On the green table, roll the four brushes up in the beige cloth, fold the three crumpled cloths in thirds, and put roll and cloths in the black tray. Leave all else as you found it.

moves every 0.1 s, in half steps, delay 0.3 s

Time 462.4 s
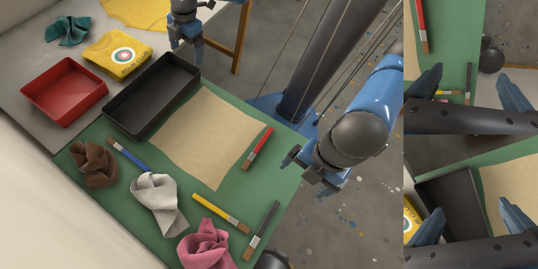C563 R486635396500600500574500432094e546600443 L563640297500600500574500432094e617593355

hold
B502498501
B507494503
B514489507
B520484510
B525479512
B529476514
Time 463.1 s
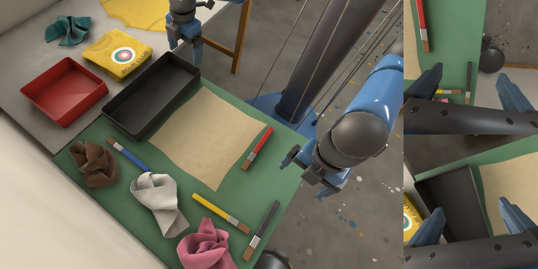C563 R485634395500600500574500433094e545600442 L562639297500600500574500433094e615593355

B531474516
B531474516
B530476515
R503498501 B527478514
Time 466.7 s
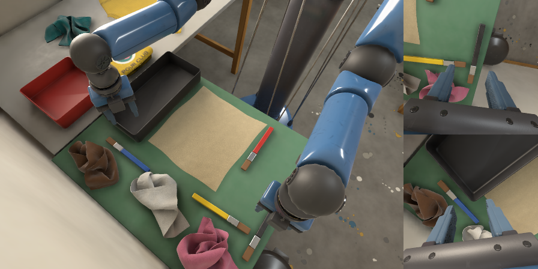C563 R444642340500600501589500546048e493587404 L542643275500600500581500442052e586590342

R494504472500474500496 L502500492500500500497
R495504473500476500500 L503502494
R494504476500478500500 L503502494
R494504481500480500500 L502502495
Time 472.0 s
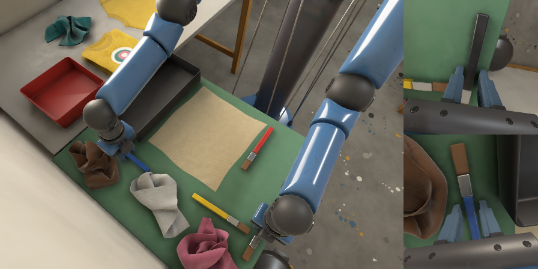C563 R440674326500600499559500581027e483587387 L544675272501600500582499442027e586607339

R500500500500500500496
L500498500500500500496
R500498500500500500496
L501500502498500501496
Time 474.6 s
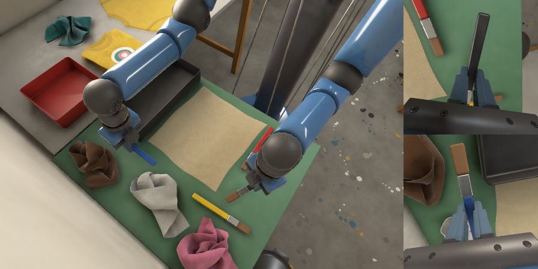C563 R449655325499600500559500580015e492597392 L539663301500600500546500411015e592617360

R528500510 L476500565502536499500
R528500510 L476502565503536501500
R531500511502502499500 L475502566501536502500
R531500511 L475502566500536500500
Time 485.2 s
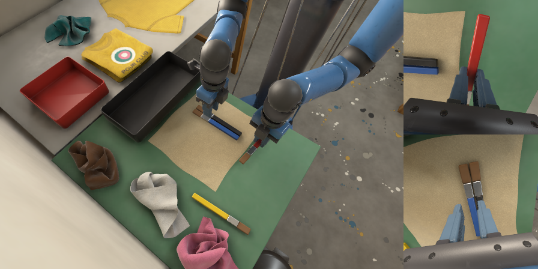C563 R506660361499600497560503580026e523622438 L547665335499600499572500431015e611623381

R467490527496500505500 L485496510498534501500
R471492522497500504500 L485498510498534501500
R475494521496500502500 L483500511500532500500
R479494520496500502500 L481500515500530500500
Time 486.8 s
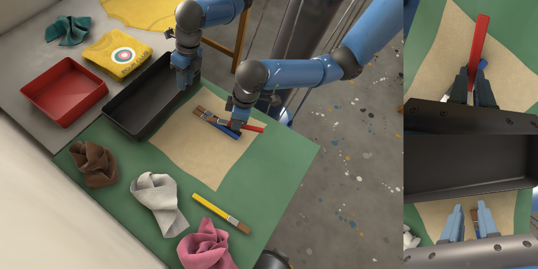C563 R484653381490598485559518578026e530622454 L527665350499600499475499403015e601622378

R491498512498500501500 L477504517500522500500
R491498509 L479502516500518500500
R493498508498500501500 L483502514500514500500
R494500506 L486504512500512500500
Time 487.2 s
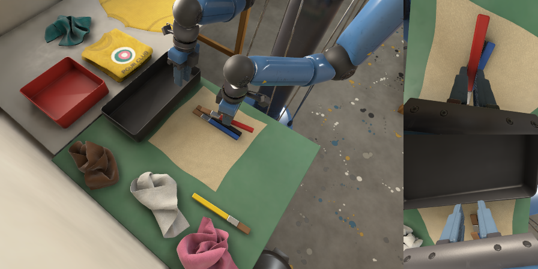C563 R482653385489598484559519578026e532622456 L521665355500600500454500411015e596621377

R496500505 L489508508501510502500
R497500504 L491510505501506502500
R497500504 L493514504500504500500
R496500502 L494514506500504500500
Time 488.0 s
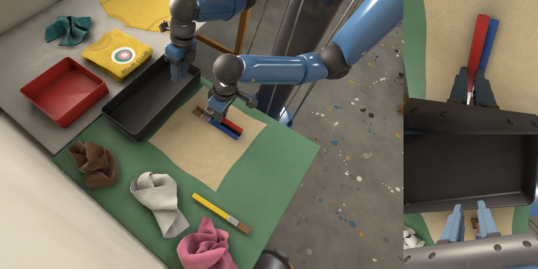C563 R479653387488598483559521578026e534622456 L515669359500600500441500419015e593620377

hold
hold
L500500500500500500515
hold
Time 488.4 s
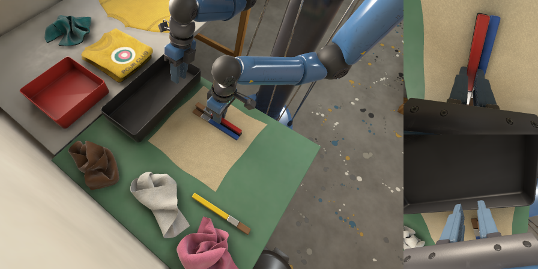C563 R479653387488598483559521578026e534622456 L515671359500600500440500420015e592620377

hold
hold
hold
hold
hold
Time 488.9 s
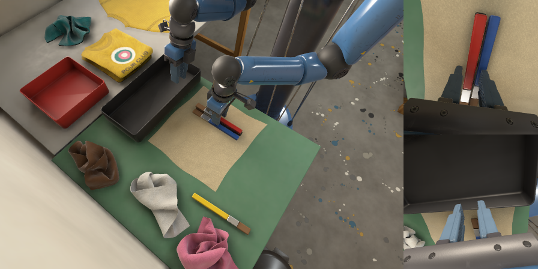C563 R479653387488598483559521578026e534622456 L515671359500600500440500420030e592620377

hold
L500488500
L502476499
L500472500
L502474499
L501480493
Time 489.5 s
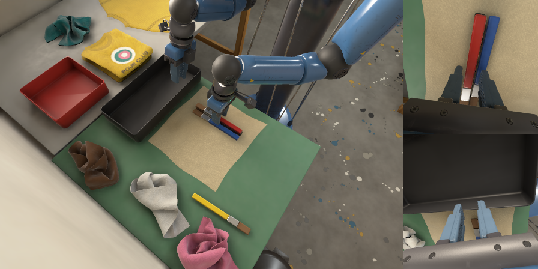C563 R479653387488598483559521578026e534622456 L515669359500600500440500420030e592620377

L501488481
L501492465
L504492448500498500500
L505492434
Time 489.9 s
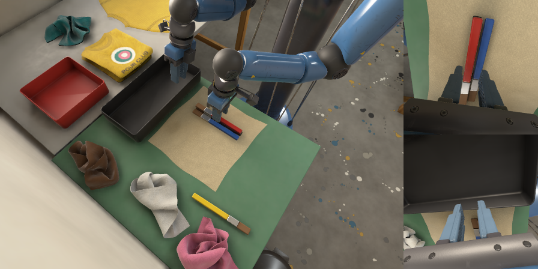C563 R479653387488598483559521578026e534622456 L515664358500600500440500420030e592620377

L506494424499498498500
L506496415499496498500
L504494411
L504496411500498500500
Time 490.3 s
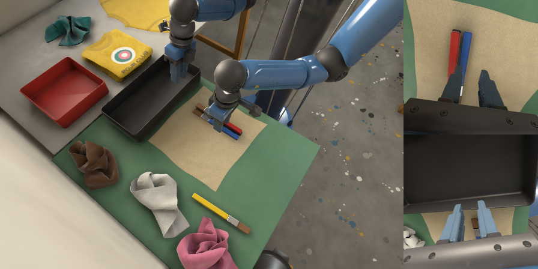C563 R479653387488598483559521578026e534622456 L516663346500600500441500420030e590619374

L502496412500496500500
L502496417
L501498422498498501500
L498502421497498499500
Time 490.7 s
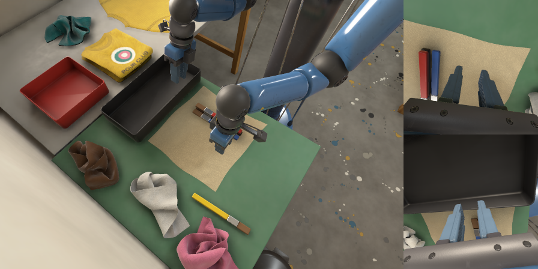C563 R479653387488598483559521578026e534622456 L517662326500600501443501418030e585617367

L497504420497496499500
L494506417
L494508417500498500500
L496508422500498500500
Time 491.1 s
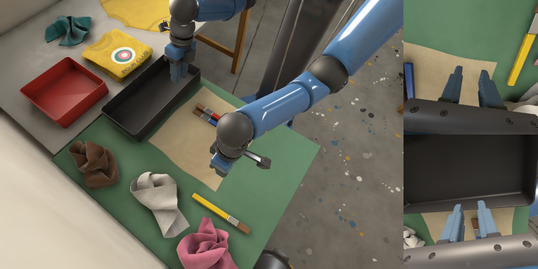C563 R479653387488598483559521578026e534622456 L517662308501600500444501417030e580613358

L497510431498496501500
L496510447
R501500502 L497510465
L499514478500500500500
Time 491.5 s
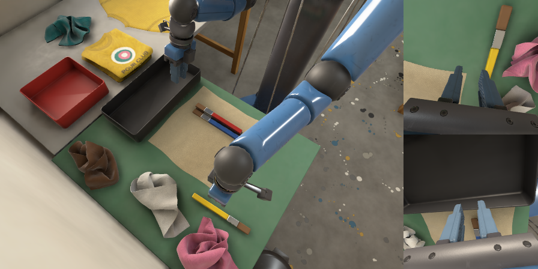C563 R479653387488598483559521578026e534622456 L515665289500600500446501416030e573604344

L500516488
L501516493
L502514495
hold
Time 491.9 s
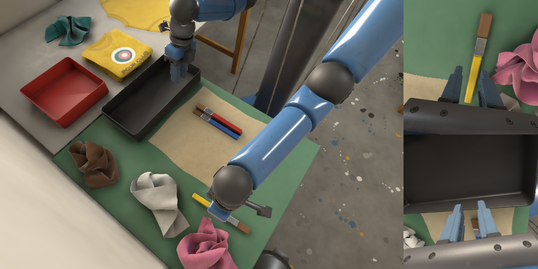C563 R479653387488598483559521578026e534622456 L515668283500600501447501415030e571601339

hold
hold
hold
L498510501
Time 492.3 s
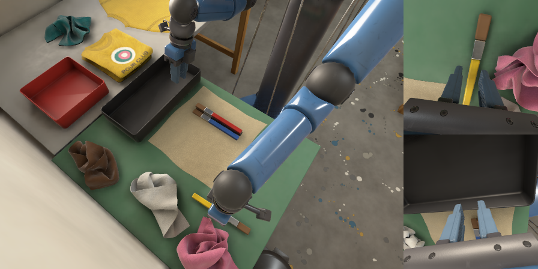C563 R479653387488598483559521578026e534622456 L515670282500600500447500415030e570600339

L497518499
L496520497498500501500
L496518497
L500512500
hold
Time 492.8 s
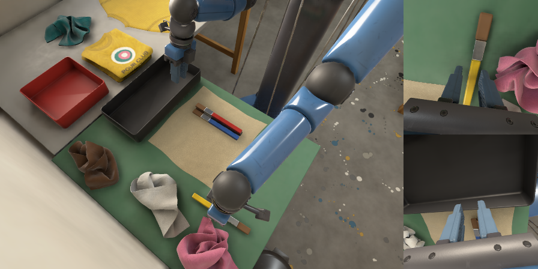C563 R479653387488598483559521578026e534622456 L515672282500600500447501415030e570599339

L500500500
hold
hold
L500500500500500500496
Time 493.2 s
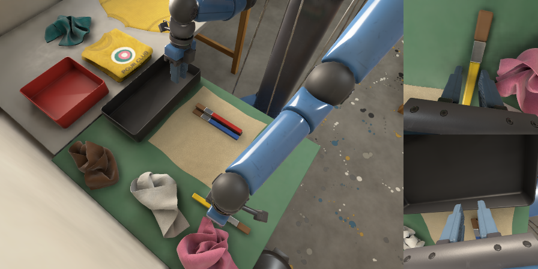C563 R479653387488598483559521578026e534622456 L515674282500600500447500415030e569599338

hold
hold
hold
L501498502500500500496
hold
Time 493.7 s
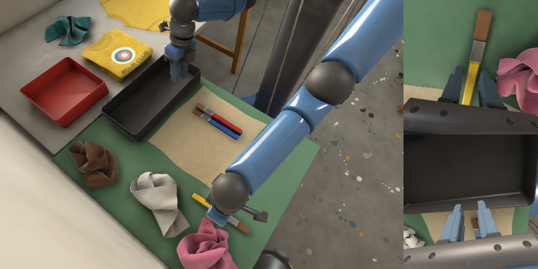C563 R479653387488598483559521578026e534622456 L514674282500600500447500415029e569599338

L500500500500500500496
hold
L500500500500500500496
hold
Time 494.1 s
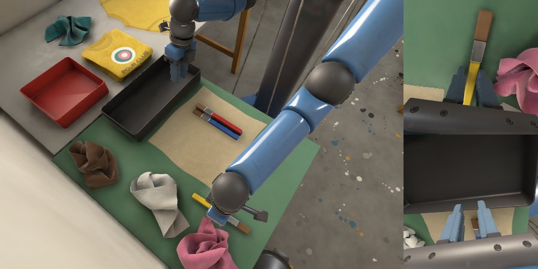C563 R479653387488598483559521578026e534622456 L515674282500600500447500415018e569599338

L500500500500500500496
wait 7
L502488499
L504476503
L504468507
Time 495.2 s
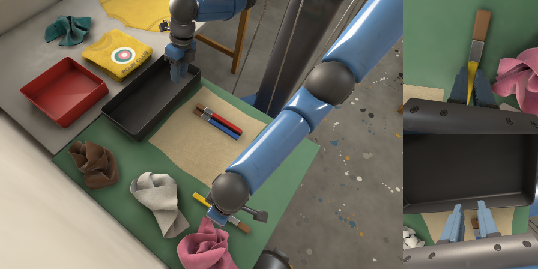C563 R479653387488598483559521578026e534622456 L514674282500600500447500415015e569599338

L505468509
L505474518
L504482532
L502486549
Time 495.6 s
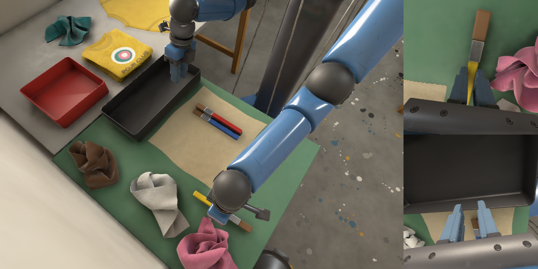C563 R479653387488598483559521578026e534622456 L515669283500600499447499415015e571601340

L500486564502502499500
L499488578
L497490586500504500500
L496492589
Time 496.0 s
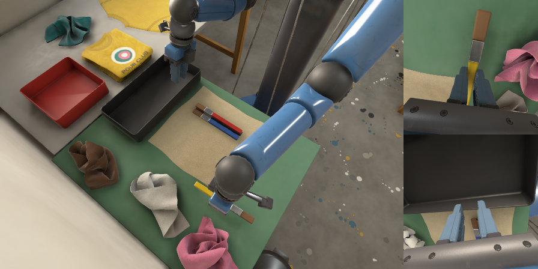C563 R479653387488598483559521578026e534622456 L516665289500600499447499415015e574605345

L495494587503502501500
L498498583503502501500
L497500579502504499500
L495500583500504500500
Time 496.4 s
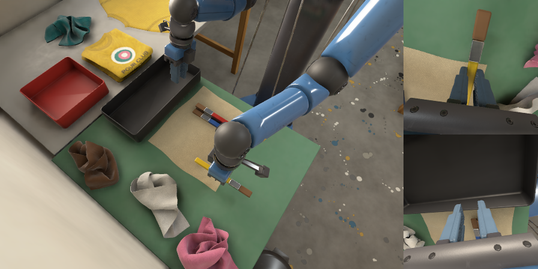C563 R479653387488598483559521578026e534622456 L515663308500600499445499417015e578612356

L494502585500504500500
L496504589
L495504587502504499500
L493504579
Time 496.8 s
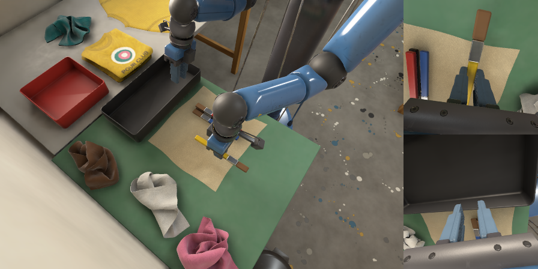C563 R479653387488598483559521578026e534622456 L514663326500600500443500418015e583616365

L494504569501502502500
L496506555501502502500
L498506538
L498508522
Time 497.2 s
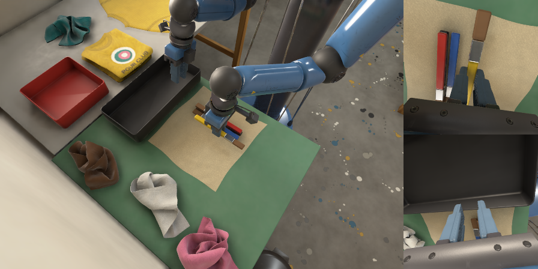C563 R479653387488598483559521578026e534622456 L513664345500600500441500419015e587618372

L498510513
L499514510
L499514507
L500512504
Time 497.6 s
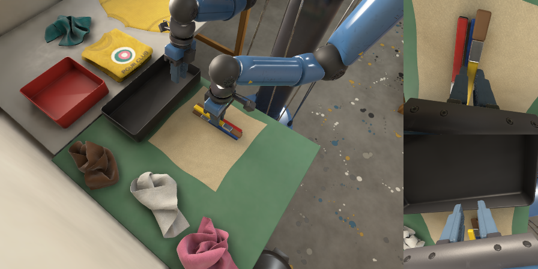C563 R479653387488598483559521578026e534622456 L512665354500600500440500420015e589619375

L499510503
hold
hold
hold
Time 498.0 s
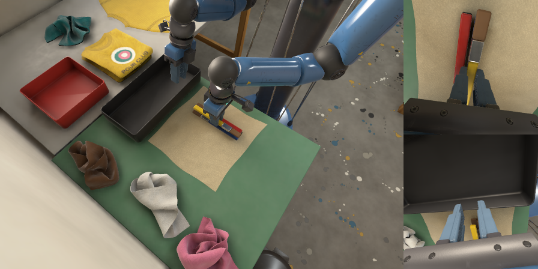C563 R479653387488598483559521578026e534622456 L512668355500600500440500420015e589619376

L500500500500500500511
hold
hold
hold
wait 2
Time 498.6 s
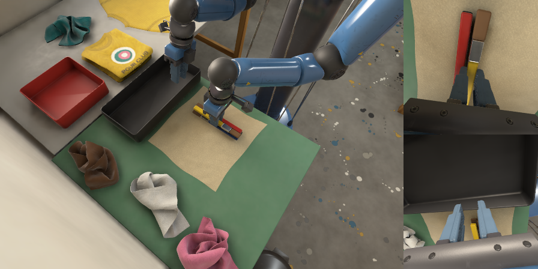C563 R479653387488598483559521578026e534622456 L512669356500600500440500420018e589619376

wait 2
R500494500 L500494500
R500482500e500482500 L500480500e500482500
R500466500e500464500 L500464500e500464500
R500454500e500456500 L500454500e500456500
R501450502e499458498 L503452501e500458500
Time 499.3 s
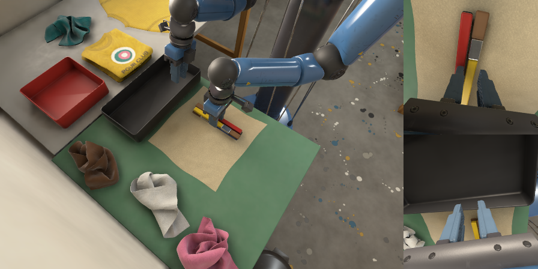C563 R479652387488598483559521578026e534622456 L512668356500600500440500420026e589619376

R500452500e499460498 L503452501e500458500
R500464500e501460502 L500464500e500460500
R500478500e502466504 L500480500e500466500
hold
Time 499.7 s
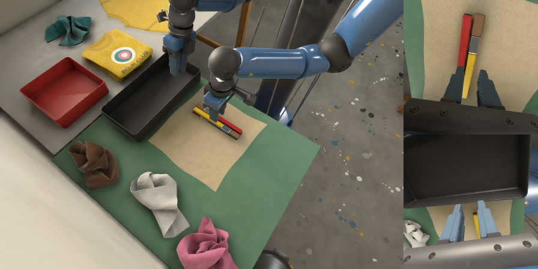C563 R479643387488598483559521578026e533613456 L512659356500600500440500420026e589611376

R500500500
hold
hold
hold
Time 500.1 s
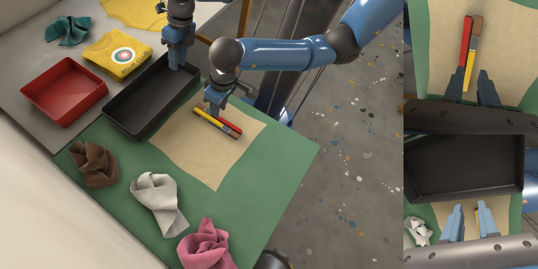C563 R479638387488598483559521578026e534606456 L512654356500600500440500420026e589604376

R520508498502500499504 L515500503500502500504
R541518496505500497509 L532504505500502500509
R556524494507500496500 L548508508498500501500
R562528493508500493514 L553508510498500501514
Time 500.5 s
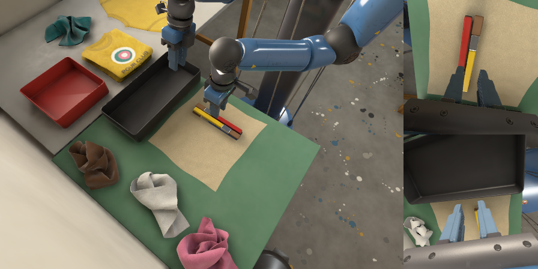C563 R481639387488598484559520578026e534606457 L513654356500600500440500420026e590605376

R565534494510500493500 L556512511
R566538496508500493504 L554514512500500500504
R562540496508500493500 L551516513
R555540497506500494500 L546516514497500499500
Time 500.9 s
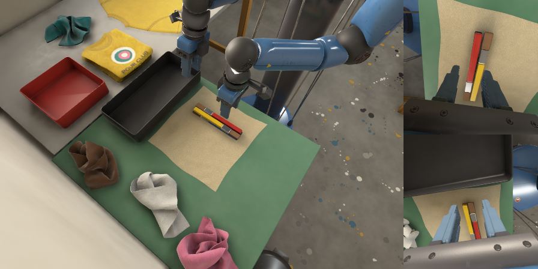C563 R492644386492599489560514579040e534606460 L523656358499600499439499420040e598606378

R544540501504500495500 L537518514
R534540504504500495500 L529520516500500500500
R528542505504500495500 L525524516
R525544504 L520528516
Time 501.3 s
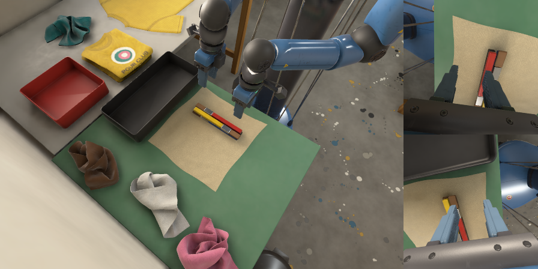C563 R506654385496600495560507579044e531605464 L535660361499600498440498420044e612608382

R521546505501500497500 L517530514
R518544504502500499500 L516530512
R514534504502500499500 L513526511
R509524504 L508520507
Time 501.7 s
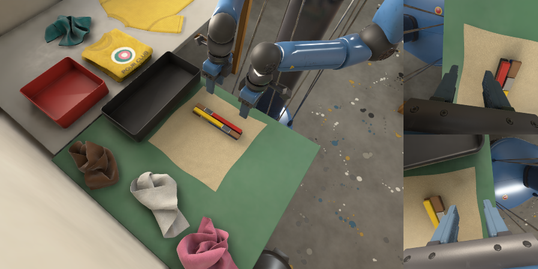C563 R512664387498600497560503580044e530605466 L539666364499600499440498420044e618607383

R504514503 L505510504
hold
hold
hold
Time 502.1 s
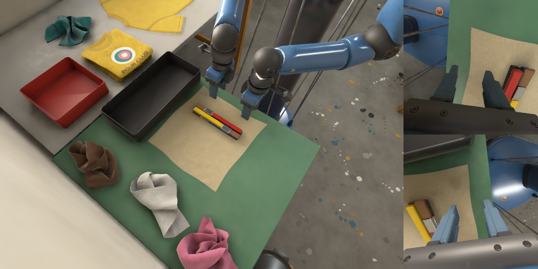C563 R514670387498600498560502580044e529605467 L541670366499600499440498420044e620607383

R500506500 L500506500
R500514500 L500514500
R500516500 L500516500
R500514500 L499514498
L500508500
